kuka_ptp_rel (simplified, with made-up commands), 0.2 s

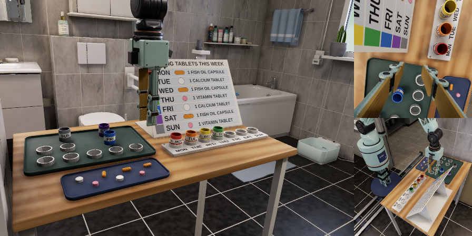R joints -1 44 104 -2 32 -87, 799 9 99, 0 -2 -100, -100 1 0, 50. Torso joints 151. Camera 52 356 356, 81 -50 -30, -51 -86 6

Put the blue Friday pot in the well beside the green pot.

PTP_REL {A1 -3.31, A2 1.03, A3 -2.55, A4 -0.01, A5 1.52, A6 3.31}
